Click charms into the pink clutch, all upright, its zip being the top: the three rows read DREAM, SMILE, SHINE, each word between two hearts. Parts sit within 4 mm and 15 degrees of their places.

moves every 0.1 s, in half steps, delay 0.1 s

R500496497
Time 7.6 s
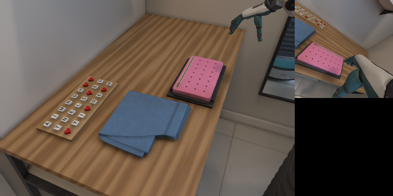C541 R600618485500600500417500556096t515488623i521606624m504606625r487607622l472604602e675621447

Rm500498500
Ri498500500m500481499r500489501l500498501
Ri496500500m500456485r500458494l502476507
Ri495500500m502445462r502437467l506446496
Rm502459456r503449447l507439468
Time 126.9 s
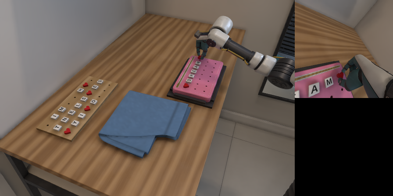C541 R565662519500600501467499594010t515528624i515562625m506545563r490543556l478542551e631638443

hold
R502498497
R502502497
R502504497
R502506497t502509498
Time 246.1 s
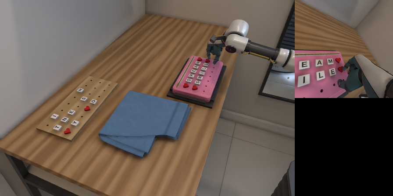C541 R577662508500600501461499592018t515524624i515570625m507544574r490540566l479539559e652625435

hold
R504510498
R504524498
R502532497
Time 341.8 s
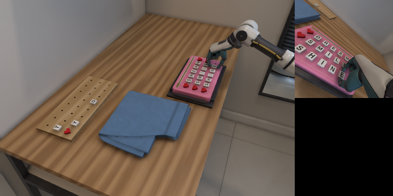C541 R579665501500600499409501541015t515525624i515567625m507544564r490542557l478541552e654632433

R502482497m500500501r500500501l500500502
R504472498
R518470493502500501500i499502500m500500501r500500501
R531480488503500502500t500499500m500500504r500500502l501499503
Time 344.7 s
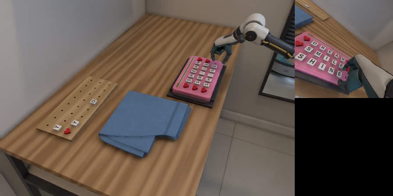C541 R581655497499600501417499555018t515524624i515570626m506543574r490540566l479539560e664629436

R464496481500542500500
R464496481500542500500
R464496481500542500500
R464496481501542498500
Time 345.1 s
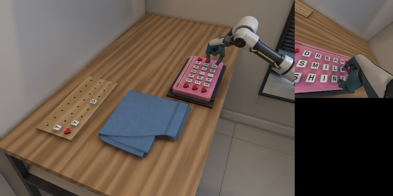C541 R574655494499600500435499576018t515524624i515570626m506543574r490540566l479539560e652637431

R465496480501542498500
R467498481501542498500
R466496482501542498500
R466496482500542500500
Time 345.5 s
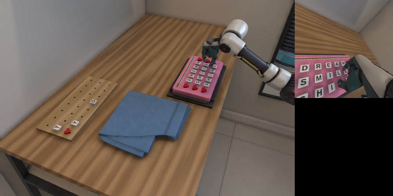C541 R566655490499600500463499593018t515524624i515570626m506543574r490540566l479539560e632641420

R466496482500542500500
R466498482501542498500
R467496484501540498500
R472496484503534500500
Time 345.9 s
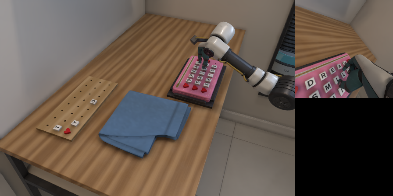C541 R560655488500600500488500599018t515524624i515570626m506543574r490540566l479539560e621638414

R479496487502528501500
R485496489500520500500
R493496492500510500500
hold
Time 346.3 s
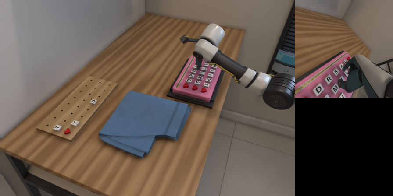C541 R555655486500600501506499600018t515524624i515570626m506543574r490540566l479539560e612632409

hold
hold
hold
B503501503
B509503508
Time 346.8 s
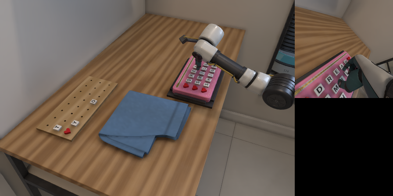C541 R555655486500600501505499600018t515524624i515570626m506543574r490540566l479539560e612632409

R500496497 B516505514
B522507519
B528509524
B533511529
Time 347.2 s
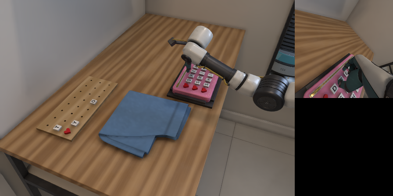C541 R540655480500600501501499600018t515524624i515570626m506543574r490540566l479539560e602632406

B537512533
B540514537
B542515539
B545516540
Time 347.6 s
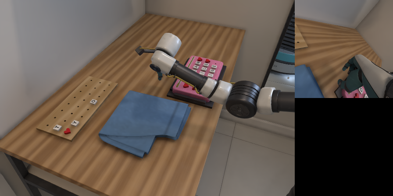C541 R501655461500600501489499599018t515524624i515570626m506543574r490540566l479539560e570632395

B546516541
B546516542
B544515541
B543515539
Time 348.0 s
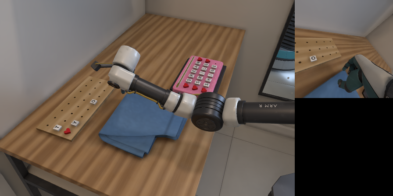C541 R464655437500600501477499597018t515524624i515570626m506543574r490540566l479539560e540632380

B540514536
B537512533
B532510529
B526509524
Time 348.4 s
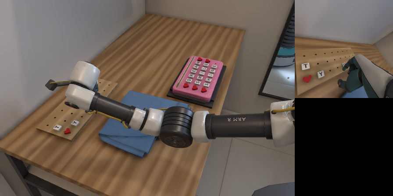C541 R438655416500600501468499595018t515524624i515570626m506543574r490540566l479539560e522632368

B520507518
B515505513
B509503508
hold
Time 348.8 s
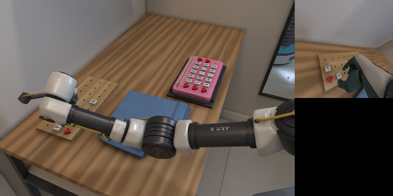C541 R424655403500600501463499593018t515524624i515570626m506543574r490540566l479539560e508632358

hold
hold
hold
hold
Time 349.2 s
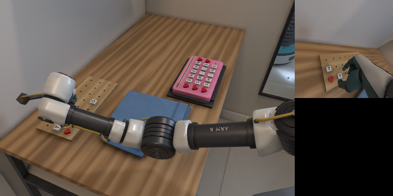C541 R425655404499600501463499593018t515524624i515570626m506543574r490540566l479539560e508632358

hold
hold
hold
R504514498
R501534496
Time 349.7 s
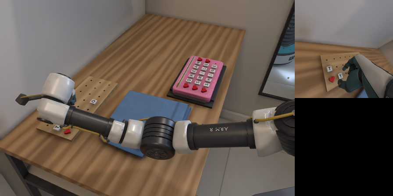C541 R424655403499600501463499593018t515524624i515570626m506543574r490540566l479539560e508632357

R502550494
R502550494
R502548497
R502544497
